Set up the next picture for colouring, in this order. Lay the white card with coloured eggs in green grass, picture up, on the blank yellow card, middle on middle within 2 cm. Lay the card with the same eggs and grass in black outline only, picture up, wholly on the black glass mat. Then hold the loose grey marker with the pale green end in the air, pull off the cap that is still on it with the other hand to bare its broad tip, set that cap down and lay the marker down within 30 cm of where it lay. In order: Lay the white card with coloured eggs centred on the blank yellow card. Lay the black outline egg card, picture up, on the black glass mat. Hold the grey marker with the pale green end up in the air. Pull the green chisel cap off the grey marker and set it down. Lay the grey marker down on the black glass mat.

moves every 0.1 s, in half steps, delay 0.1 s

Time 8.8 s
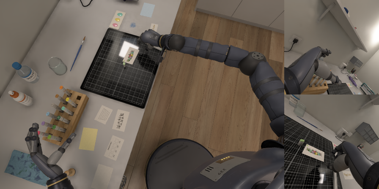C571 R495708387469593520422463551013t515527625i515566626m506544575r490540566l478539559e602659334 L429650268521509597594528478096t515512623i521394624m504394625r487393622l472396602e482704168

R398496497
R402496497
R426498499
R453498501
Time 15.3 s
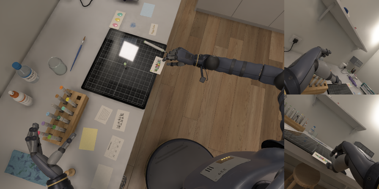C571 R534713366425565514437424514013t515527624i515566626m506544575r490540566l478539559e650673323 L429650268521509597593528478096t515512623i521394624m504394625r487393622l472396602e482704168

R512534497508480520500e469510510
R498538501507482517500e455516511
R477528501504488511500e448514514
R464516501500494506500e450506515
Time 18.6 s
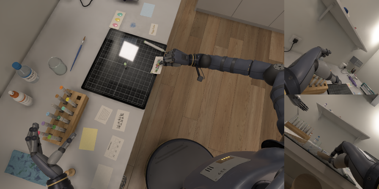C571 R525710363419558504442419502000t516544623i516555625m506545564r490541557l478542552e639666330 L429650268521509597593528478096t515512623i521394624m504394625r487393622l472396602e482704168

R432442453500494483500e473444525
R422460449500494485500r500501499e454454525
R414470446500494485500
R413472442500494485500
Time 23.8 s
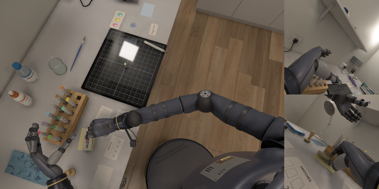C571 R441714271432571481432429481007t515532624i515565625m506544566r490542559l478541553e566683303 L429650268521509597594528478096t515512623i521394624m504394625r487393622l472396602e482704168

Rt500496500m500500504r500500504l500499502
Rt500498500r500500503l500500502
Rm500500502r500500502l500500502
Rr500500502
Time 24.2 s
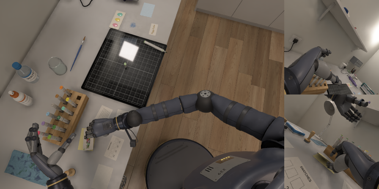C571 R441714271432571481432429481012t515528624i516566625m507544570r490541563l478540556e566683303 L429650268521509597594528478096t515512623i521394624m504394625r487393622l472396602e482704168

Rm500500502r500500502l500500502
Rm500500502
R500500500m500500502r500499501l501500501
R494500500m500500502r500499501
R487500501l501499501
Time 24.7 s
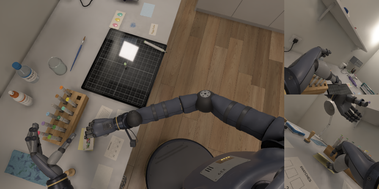C571 R441714271432571481432429481012t515528624i516566625m507543573r490540566l478540558e565683303 L429650268521509597593528478096t515512623i521394624m504394625r487393622l472396602e482704168

R486500501i500501500
R487498501
hold
hold
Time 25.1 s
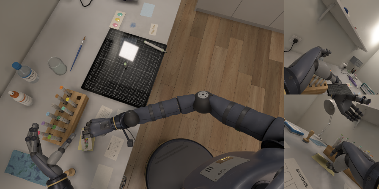C571 R438714271432571481432429481012t515528624i516567625m507543574r490540566l479539559e563681302 L429650268521509597594528478096t515512623i521394624m504394625r487393622l472396602e482704168

R500500500
hold
hold
R511500500
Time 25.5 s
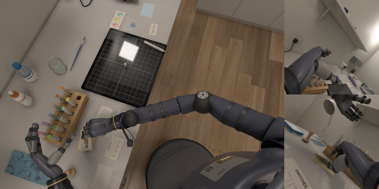C571 R438714271432571481432429481012t515528624i516567625m507543574r490540566l479539559e563681302 L429650268521509597594528478096t515512623i521394624m504394625r487393622l472396602e482704168

R522498502
R537488507
R548474507
R547458511500500496500
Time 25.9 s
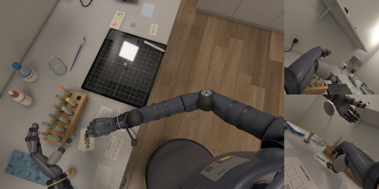C571 R445712272432571481432429481012t515528624i516567625m507543574r490540566l479539559e570684307 L429650268521509597594528478096t515512623i521394624m504394625r487393622l472396602e482704168

R543450517501504491500
R536464531502508484500e530478538
R530486544504512477500e521472532
R526500554504516471500
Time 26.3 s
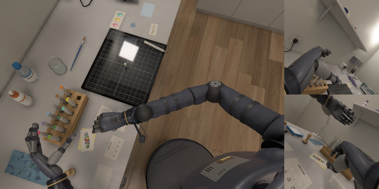C571 R453705277438577485425436483012t515528624i516567625m507543574r490540566l479539559e576681314 L429650268521509597593528478096t515512623i521394624m504394625r487393622l472396602e482704168

R527508558505518468500
R526510556505516470500
R523508553504516473500
R517506538503512480500
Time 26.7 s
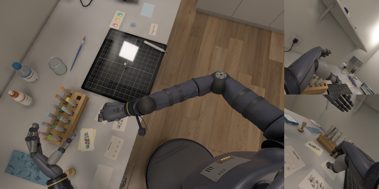C571 R460707291457590496410457493012t515528624i516567625m507543574r490540566l479539559e578670321 L429650268521509597594528478096t515512623i521394624m504394625r487393622l472396602e482704168

R511504523503506486500
R504502511502504493500
hold
R500500500500500500500
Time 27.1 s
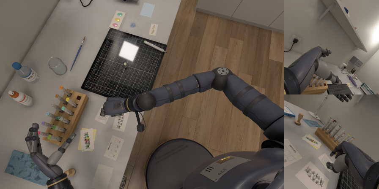C571 R462708295463593498407463496012t515528624i516567625m507543574r490540566l479539559e578668322 L429650268521509597594528478096t515512623i521394624m504394625r487393622l472396602e482704168

hold
hold
R499510498
R499524498
R499536496
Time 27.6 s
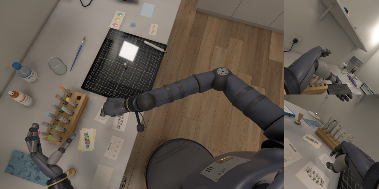C571 R461710294463593498407462496012t515528624i516567625m507543574r490540566l479539559e578669322 L429650268521509597594528478096t515512623i521394624m504394625r487393622l472396602e482704168

R499540498
R499530498
R499518498
R500506500
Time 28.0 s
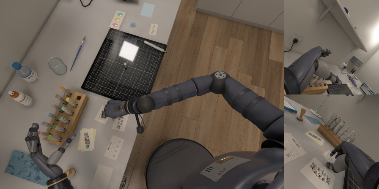C571 R461717294463593498407462496012t515528624i516567625m507543574r490540566l479539559e578672320 L429650268521509597594528478096t515512623i521394624m504394625r487393622l472396602e482704168

hold
Rt500499501
Rt499498501
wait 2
R500504500t499497501
R501506502
Rt499496501
R501508502
hold
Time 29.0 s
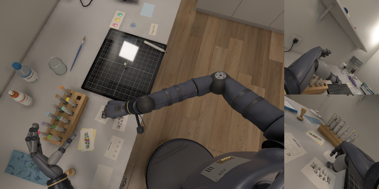C571 R461717294462593498407462496011t515529624i516567625m507543574r490540566l479539559e578673320 L429650268521509597593528478096t515512623i521394624m504394625r487393622l472396602e482704168

R508506499t500494500
R518506497
R531506492t500493501
R541504490t500493501
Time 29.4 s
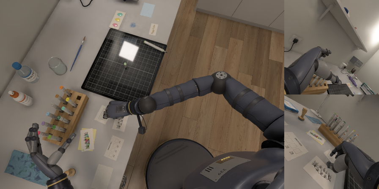C571 R465717293462593498407462496011t515530623i516567625m507543574r490540566l479539559e581674321 L429650268521509597594528478096t515512623i521394624m504394625r487393622l472396602e482704168

R547506488t500492502
R545506489
R537508490t500492502
R526508494
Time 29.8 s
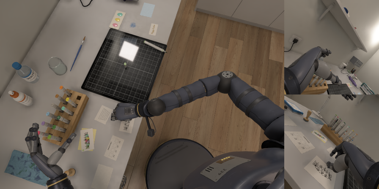C571 R473717291462593498408462496011t515529624i516567625m507543574r490540566l479539559e587677322 L429650268521509597593528478096t515512623i521394624m504394625r487393622l472396602e482704168

R516508496t500490501
Rt500490502
R503508501t500489502
hold
R503508501t500489501
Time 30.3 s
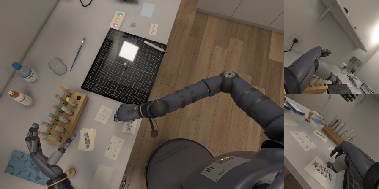C571 R475717290462593498408462496011t515529624i516567625m507543574r490540566l479539559e590678323 L429650268521509597593528478096t515512623i521394624m504394625r487393622l472396602e482704168

R511508500t500488501
R520508496
R532506494501500497500t501489502
R539506491t501489502
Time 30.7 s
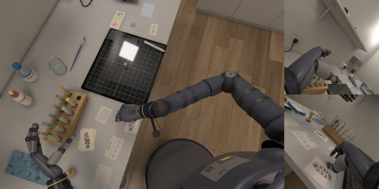C571 R479716289463593498407463495013t515527624i516567625m507543574r490540566l479539559e593678324 L429650268521509597593528478096t515512623i521394624m504394625r487393622l472396602e482704168

R536508492
R526508494
R514508497
hold
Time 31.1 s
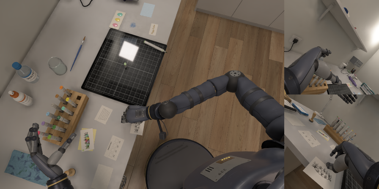C571 R484716288463593499407463495013t515527624i516567625m507543574r490540566l479539559e597679325 L429650268521509597593528478096t515512623i521394624m504394625r487393622l472396602e482704168

R504508499
hold
hold
R502496499498500501500
R504486500499500503500
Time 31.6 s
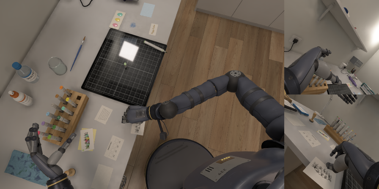C571 R484716288463593498407463495017t515524625i516567625m507543574r490540566l479539559e598679325 L429650268521509597593528478096t515512623i521394624m504394625r487393622l472396602e482704168

R520480501498498511500t500494501
R539482500496494523500t499505499
R557492497495492532500t499508499
R568502497496490534500t500508499e611564465
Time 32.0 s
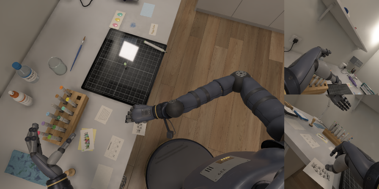C571 R491712288450586495414450493018t515523625i516567625m507543574r490540566l479539559e610684324 L429650268521509597593528478096t515512623i521394624m504394625r487393622l472396602e482704168

R569508496495490536500e615566448
R568508497495490536500e608552447
R564512499495490536500e593532453
R556520500495490536500
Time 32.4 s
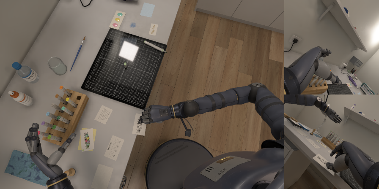C571 R505714287430570487431429490013t515527625i516567625m507543574r490540566l479539559e633695314 L429650268521509597593528478096t515512623i521394624m504394625r487393622l472396602e482704168

R537536501495492532500
R514546499495492526500e509516479
R488538496497494519500e479516491
R467524493500498511500e464518495
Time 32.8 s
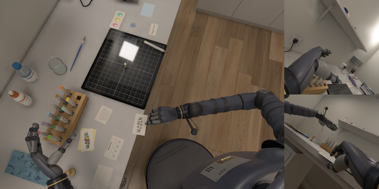C571 R508721287418554481447416489013t515527625i516567625m507543574r490540566l479539559e636698309 L429650268521509597593528478096t515512623i521394624m504394625r487393622l472396602e482704168

R465512492e464516495
R474504493500500500500
R486498497
hold
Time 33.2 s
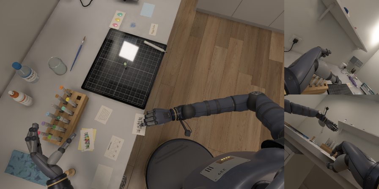C571 R503722285417553481448415488013t515527625i516567625m507543574r490540566l479539559e631701308 L429650268521509597593528478096t515512623i521394624m504394625r487393622l472396602e482704168

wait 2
Rt500505500i500497501
hold
Rt500505500i500495500
Rt500505500i500493500
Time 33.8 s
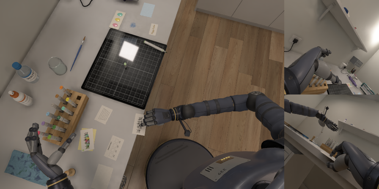C571 R502722285417553481448415488009t515530625i516565626m507543574r490540566l479539559e631700308 L429650268521509597593528478096t515512623i521394624m504394625r487393622l472396602e482704168

Rt499505500i500493500
Rt500505500i501494500
Rt500505500i501494500
Rt500506499i500498499
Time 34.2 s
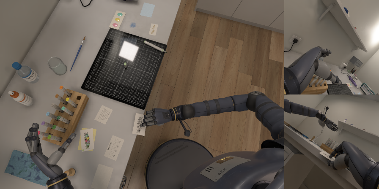C571 R502722285417553481448415488000t515536625i516558626m507543574r490540566l479539559e631700308 L429650268521509597593528478096t515512623i521394624m504394625r487393622l472396602e482704168

Rt500503499i500494498
R500502500t501506497i502490496m500500498r500500498l500500499
Rt501508497i503486495m500500497r500500497l500500497
Rt501508497m500500497r500500497
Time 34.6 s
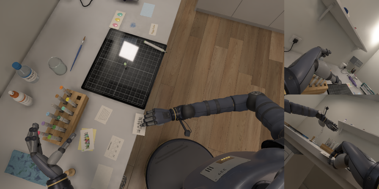C571 R503722285417553481448415488000t515540624i516555626m507544573r490540566l479539559e631700308 L429650268521509597593528478096t515512623i521394624m504394625r487393622l472396602e482704168

Ri501489496m500500497r500500497l501501497
Rm500500497r500500497
Rm500500497r500500497l501501498
Rm500500497r500500497l500500498
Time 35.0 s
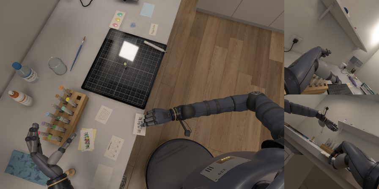C571 R503722285417553481448415488000t515541623i516553625m507544569r490540561l479540555e631700308 L429650268521509597593528478096t515512623i521394624m504394625r487393622l472396602e482704168

Rm500500497l500500498
R501498502m500500497r500501497l500500498
R501490504
R503470514499502498500t501508497m500501498l500501498
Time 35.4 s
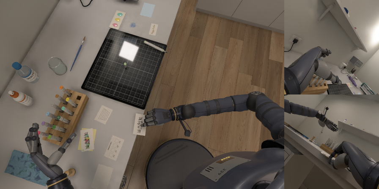C571 R503721285417553481448415488000t515541623i516553625m507544565r490541558l479541552e631700309 L429650268521509597594528478096t515512623i521394624m504394625r487393622l472396602e482704168

R502444527500502496500m500501498r499501499
R498428539502502493500
R494424552501502491500
R490436568503504490500r500502499
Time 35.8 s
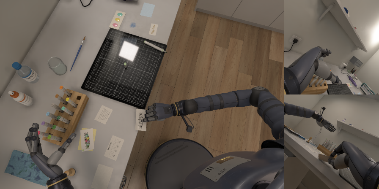C571 R503710292419556483445417489000t515542623i517552625m507545563r490541557l478542551e632692317 L429650268521509597593528478096t515512623i521394624m504394625r487393622l472396602e482704168

R485458583502504489500
R483474593502504489500
R479484601503506486500
R478488599503506486500
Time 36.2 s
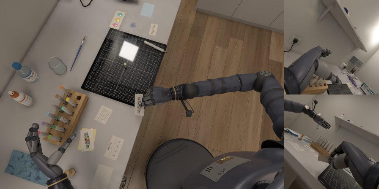C571 R500702308423562485439422489000t515542623i517552625m507545563r490543556l478542551e629679326 L429650268521509597594528478096t515512623i521394624m504394625r487393622l472396602e482704168

R481490593503506486500
R484492579503504490500e468426528
R490494556502504493500e477446518
R495496530
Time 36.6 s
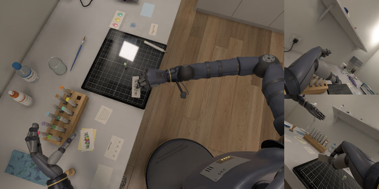C571 R496700329429570490431428490000t515542623i517552625m507545563r490543556l478542551e621659335 L429650268521509597594528478096t515512623i521394624m504394625r487393622l472396602e482704168

hold
R501500502
hold
hold
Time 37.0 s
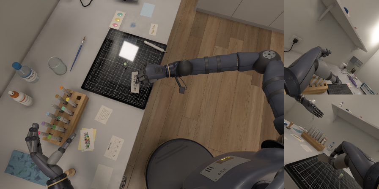C571 R495699332430571491430429491000t515542623i517552625m507545563r490543556l478542551e620658336 L429650268521509597594528478096t515512623i521394624m504394625r487393622l472396602e482704168

R490508497
R480516497
R468526495
R462532496
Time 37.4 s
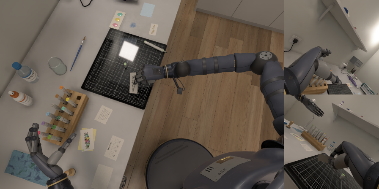C571 R491703331430571490430429491000t515542623i517552625m507545563r490543556l478542551e616660335 L429650268521509597593528478096t515512623i521394624m504394625r487393622l472396602e482704168

R474532495
R493526498
R509524501
R513520501
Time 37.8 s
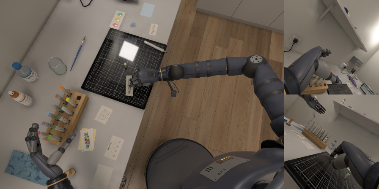C571 R489709331430571490430429491000t515542623i517552625m507545563r490543556l478542551e613665334 L429650268521509597594528478096t515512623i521394624m504394625r487393622l472396602e482704168

R514520503
R511520502
R510516503
R507510502
